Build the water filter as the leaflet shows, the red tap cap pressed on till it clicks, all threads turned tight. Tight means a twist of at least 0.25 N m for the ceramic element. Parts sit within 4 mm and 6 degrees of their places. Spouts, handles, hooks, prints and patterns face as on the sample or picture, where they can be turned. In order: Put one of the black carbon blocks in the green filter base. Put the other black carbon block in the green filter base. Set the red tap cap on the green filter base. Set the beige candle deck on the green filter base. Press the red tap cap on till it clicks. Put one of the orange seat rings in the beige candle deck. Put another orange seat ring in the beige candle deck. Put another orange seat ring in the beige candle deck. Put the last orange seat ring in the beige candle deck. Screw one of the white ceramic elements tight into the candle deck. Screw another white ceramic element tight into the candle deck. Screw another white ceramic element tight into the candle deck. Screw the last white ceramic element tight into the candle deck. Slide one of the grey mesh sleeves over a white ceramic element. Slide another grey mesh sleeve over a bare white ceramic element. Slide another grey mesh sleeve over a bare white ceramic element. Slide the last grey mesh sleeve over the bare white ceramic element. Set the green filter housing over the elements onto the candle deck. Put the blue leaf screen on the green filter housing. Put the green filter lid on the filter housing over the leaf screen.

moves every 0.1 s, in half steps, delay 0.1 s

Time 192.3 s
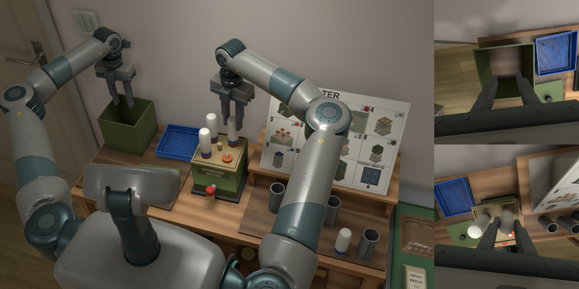C546 R504731494500600500578500437035e559670429 L405745540500600500596500472046e358684468

R502500496500640500500
R502502496500642500500
R501502498500642500500
R501502498500644500500
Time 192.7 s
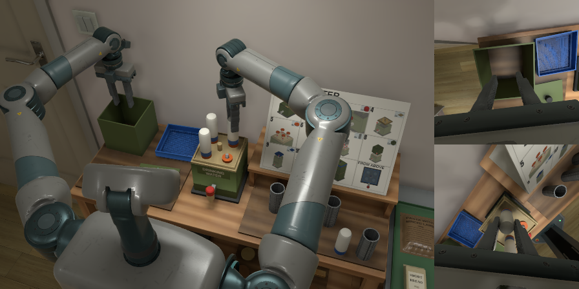C546 R504731494500600500514500401035e559667429 L405745540500600500596500472046e358684468

R501502498501644498500e488480498
R501502498501644498500
R501502498501642498500
R502502496500642500500
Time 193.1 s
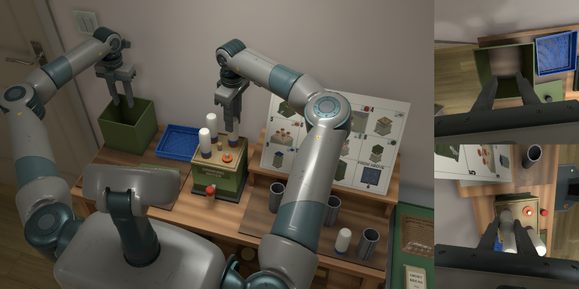C546 R503731494500600500440500420035e558664428 L405745539500600500596500472046e358684468

R502502496500642500500
R502502496501644498500e482476499
R502502496501644498500
R502502496500644500500
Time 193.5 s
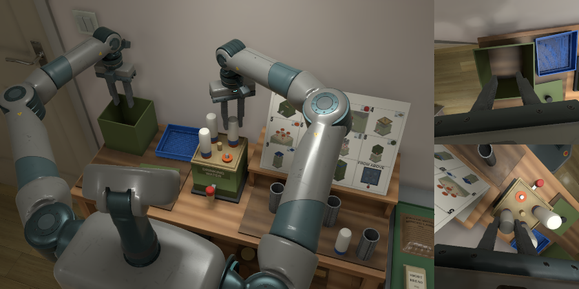C546 R503731494500600500401500485035e557660427 L405745540500600500596500472046e358684468

R502502496500644500500
R502502496498642499500
R502502496498642499500
R502502496498642499500e474472497
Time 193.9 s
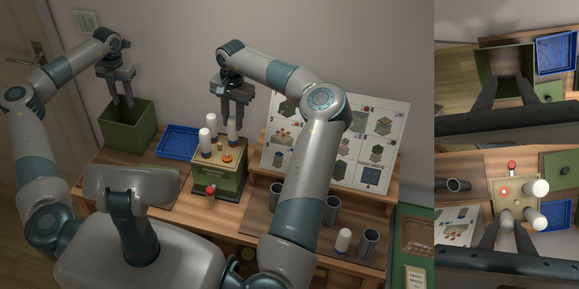C546 R503731494500600500419499559035e555656426 L405745540500600500596500472046e358684468

R502502496498644499500
R502502496499644497500
R503502495499644497500
R503502495498640499493
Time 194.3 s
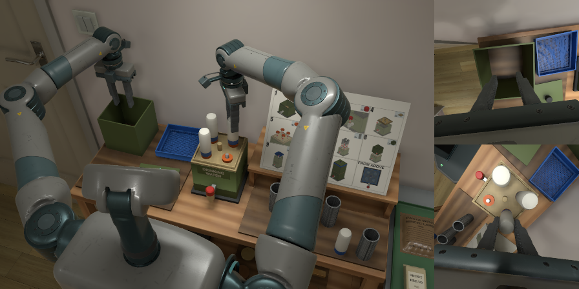C546 R503731494500600500484500599035e552650425 L405745540500600500596500472046e358684468

R503502495498622499500
R503502495498600499500
R503502495498564499500
hold
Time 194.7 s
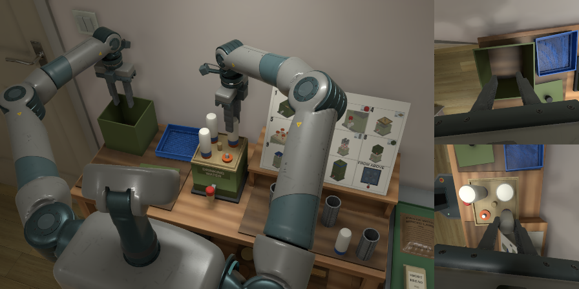C546 R503731494500600500551500586035e549646423 L405745540500600500596500472046e358684468

hold
R503502495498504499500
hold
hold
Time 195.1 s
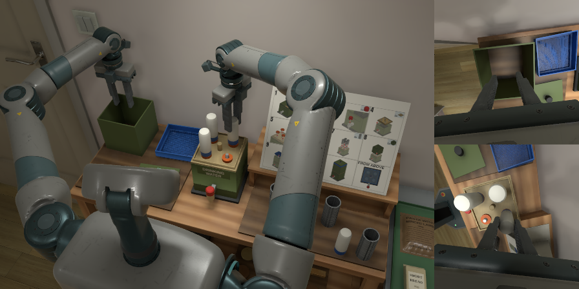C546 R503731494500600500563500577035e548644423 L405745540500600500596500472046e358684468

hold
hold
R503502495498490499510
R503502495498474499509
R502498496500436500500
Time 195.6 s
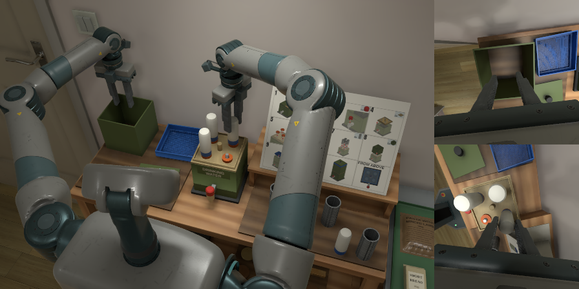C546 R504731494500600500563500577045e548645423 L405745540500600500596500472046e358684468

R501496498500398500500
R502496496500370500500
R502496496500358500500
R501496498500354500500
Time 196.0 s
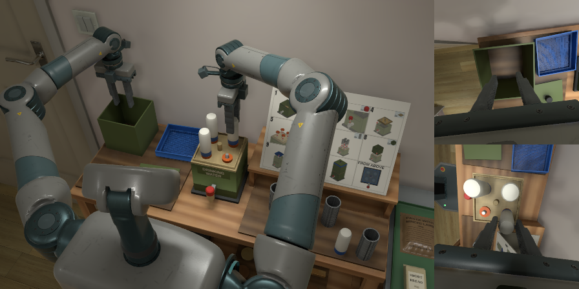C546 R504731494500600500523500597044e551648424 L405745540500600500596500472046e358684468

R501498498500352500500
R501496498500352500500
R502496496499352502500
R502496496499352502500e509532509
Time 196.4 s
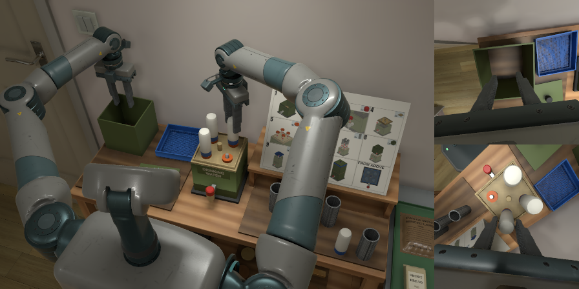C546 R504731494501600500446500584044e554654426 L405745540500600500596500472046e358684468

R500498496499350502500
R502498496502350501500
R500498496502350501500
R502498496502352501500
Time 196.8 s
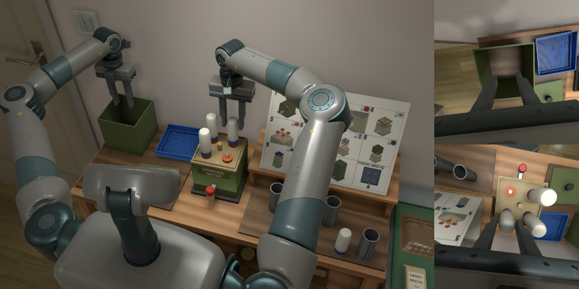C546 R503731494500600500402500519044e556658426 L405745540500600500596500472046e358684468

R502498496500352500500
R502498496500352500500
R499498497500352500500
R499498497500352500500
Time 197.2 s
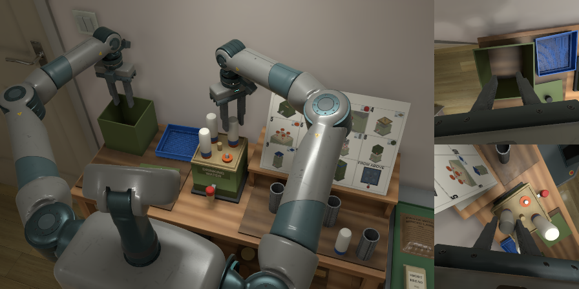C546 R504731494500600500419500442044e558663427 L405745540500600500596500472046e358684468

R500500496500350500500e497524510
R502498496500350500500
R502498496500350500500
R502498496500352500500
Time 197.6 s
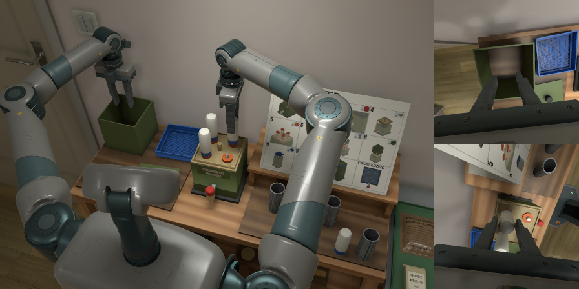C546 R503731494500600500487500401044e559666428 L405745540500600500596500472046e358684468

R502498496500352500500
R502498496500352500500
R500500496500360500489
R502498496500402500500
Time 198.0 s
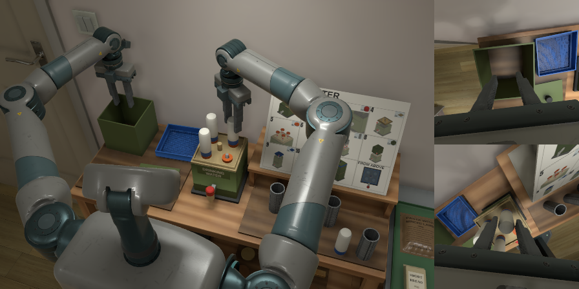C546 R503731494500600500563500422044e560670429 L405745540500600500596500472046e358684468

R502498496500458500500
R502500496500528500500
R502500496500584500500e489488503
R502500496500620500500
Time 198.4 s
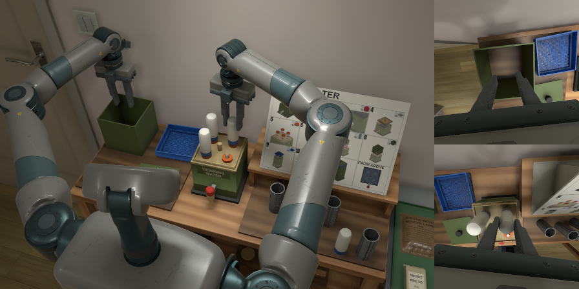C546 R504731494500600500586500449035e560671429 L405745540500600500596500472046e358684468

R502500496500636500500
R502500496500640500500
R502502496500642500500
R502502496500642500500
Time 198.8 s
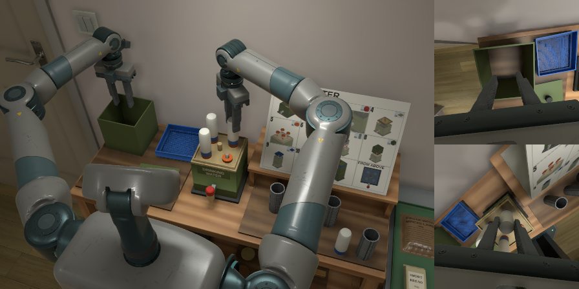C546 R504731494500600500535500406035e559668429 L405745540500600500596500472046e358684468

R502502496500644500500
R501502498500644500500
R501502498500644500500e487480499
R501502498500642500500
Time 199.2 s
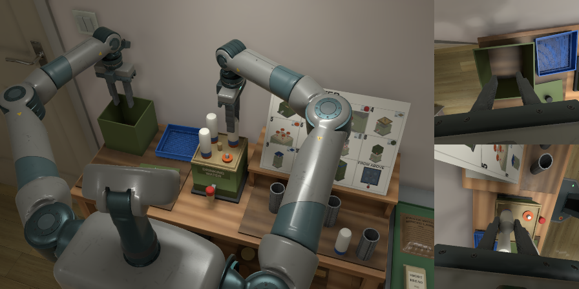C546 R504731494500600500459500409035e559666428 L405745540500600500596500472046e358684468

R501502498500642500500
R501502498500642500500
R502502496500644500500
R502502496500644500500
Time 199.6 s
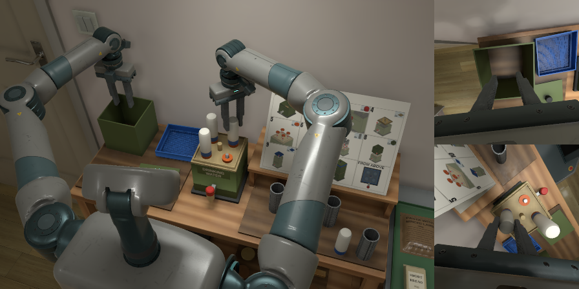C546 R504731494500600500407500464035e558662427 L405745540500600500596500472046e358684468

R502502496500644500500e483476498
R502502496500644500500
R502502496500642500500
R502502496500642500500
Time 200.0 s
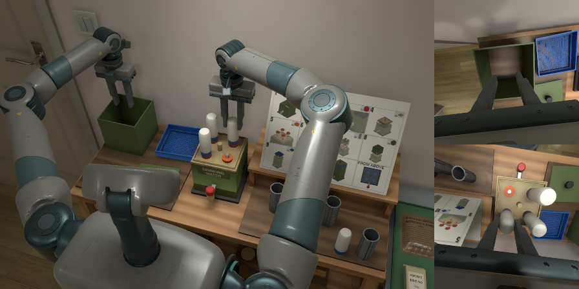C546 R503731494500600500409500541035e556657426 L405745540500600500596500472046e358684468

R502502496500642500500
R502502496500644500500
R502502496500644500500
R502502496500644500500e470472497
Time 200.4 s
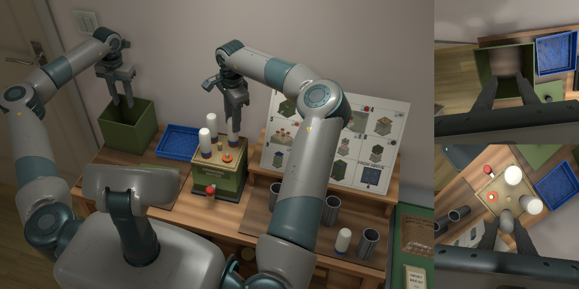C546 R503731494500600500464500593035e554653425 L405745540500600500596500472046e358684468

R502502496500640500493
R502502496500622500500
R502502496498600499500
R502502496498564499500
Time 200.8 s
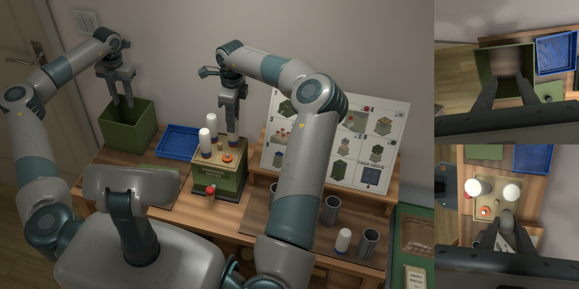C546 R503731494500600500538500593035e550647424 L405745540500600500596500472046e358684468

hold
R502502496500514500500
hold
hold
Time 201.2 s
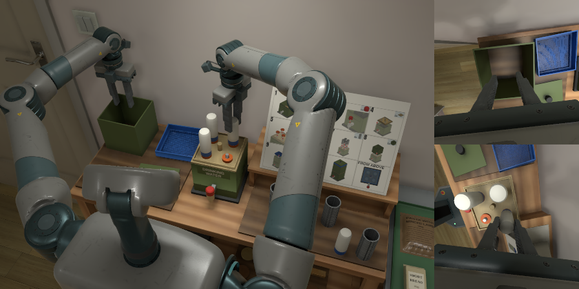C546 R503731494500600500562500579035e549645423 L405745540500600500596500472046e358684468

hold
R502502496500488500510
R502502496500474500509
R502500496500436500500
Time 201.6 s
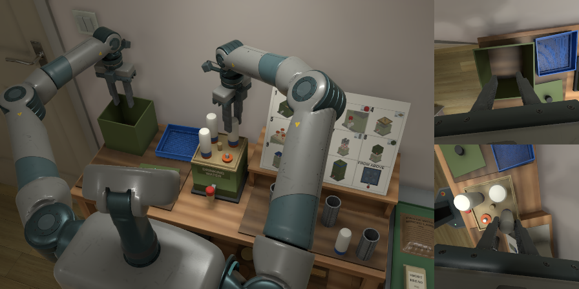C546 R503731494500600500562500578045e549646423 L405745540500600500596500472046e358684468

R502496496500400500500
R502496496500370500500
R502496496500358500500
R501496498500354500500
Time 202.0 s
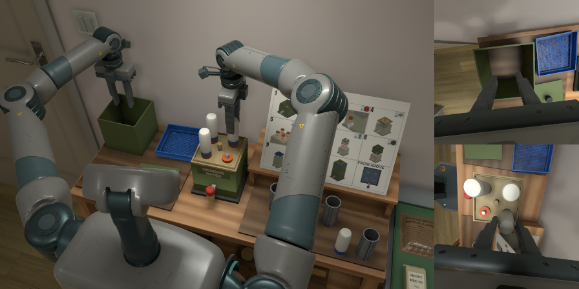C546 R504732494500600500522500598044e551649424 L405745540500600500596500472046e358684468

R502496496500352500500
R502496496500352500500
R502496496500352500500
R502496496500352500500e508532511
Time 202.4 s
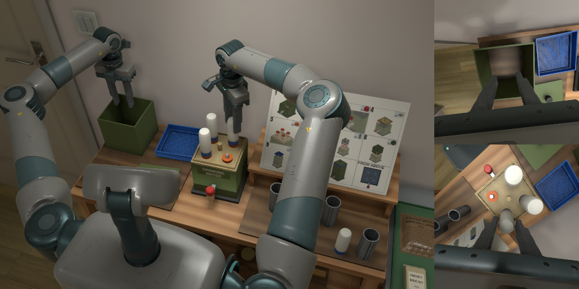C546 R504731494500600500445500584044e554654426 L405745540500600500596500472046e358684468

R500498496500352500500
R499498497501352503500
R502498496499352502500
R502498496499352502500
